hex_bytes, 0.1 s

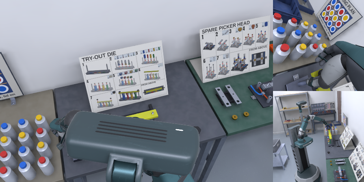R -314 981 563, 1 100 0, -80 1 61, 47, tips 16 16 125, 21 78 125, 4 78 126. Base. Camera 1166, -1 77 63, 100 1 0

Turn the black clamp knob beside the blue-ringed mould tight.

7347F08007ED80084D82A800800800800800800800800800800800804
